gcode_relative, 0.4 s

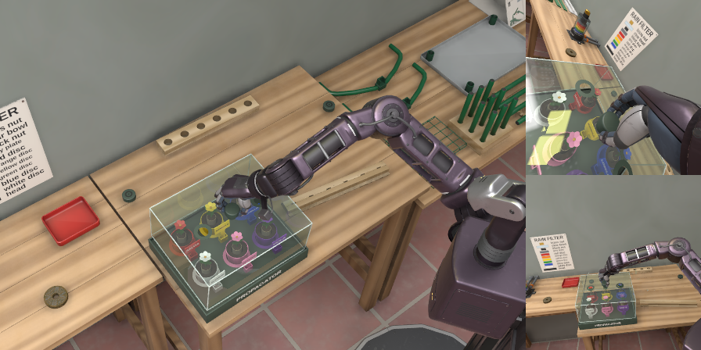R 610 -2 201, 8 0 -100, 100 -4 8, 29, tips 12 19 104, 20 60 105, 5 60 105, -9 36 47, -18 35 42. Base. Camera 302 826 1511, 17 -58 -80, -95 -32 3

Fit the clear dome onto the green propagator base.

G91 G1 X6.9 Y0.6 Z-10.1 A0.0 B2.8 C0.0 S13.6
